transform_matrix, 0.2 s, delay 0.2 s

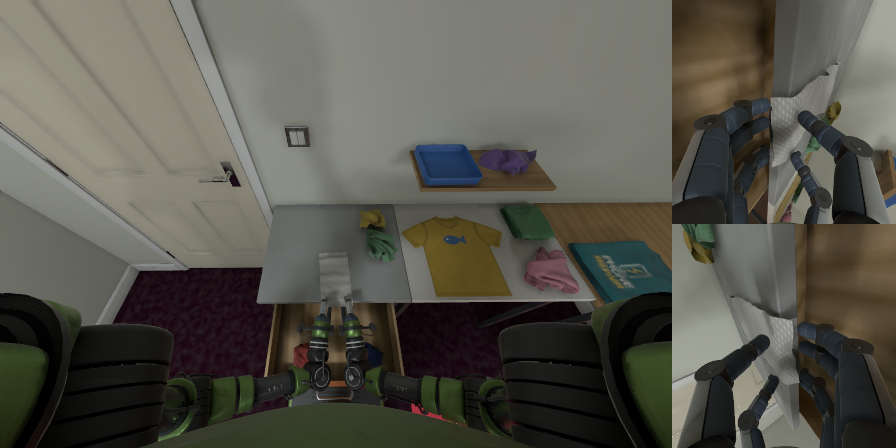R 343 -40 806, 83 13 -54, -54 -1 -84, 31, tips 0 -24 145, 12 23 147, -12 23 146. L 342 37 805, 83 -11 -55, 55 1 84, 30, tips 0 24 145, 12 -23 147, -12 -23 147. Base. Head 0 55. Camera 103 0 1693, 57 0 -82, 0 -100 0
right matrix: 0.116 -0.543 0.832 0.343 -0.991 -0.007 0.133 -0.040 -0.066 -0.840 -0.539 0.806; gripper: 0.031; thumb: 0.000 -0.024 0.145; index: 0.012 0.023 0.147; middle: -0.012 0.023 0.146
left matrix: 0.088 0.550 0.831 0.342 0.994 0.007 -0.110 0.037 -0.067 0.835 -0.546 0.805; gripper: 0.030; thumb: 0.000 0.024 0.145; index: 0.012 -0.023 0.147; middle: -0.012 -0.023 0.147
base: 0.000 0.000 0.000
head: -0.001 0.959

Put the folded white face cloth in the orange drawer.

right matrix: 0.116 -0.544 0.831 0.349 -0.991 -0.007 0.133 -0.041 -0.066 -0.839 -0.540 0.806; middle: -0.012 0.023 0.147
left matrix: 0.089 0.550 0.830 0.347 0.994 0.007 -0.111 0.036 -0.066 0.835 -0.546 0.805; thumb: 0.000 0.023 0.145
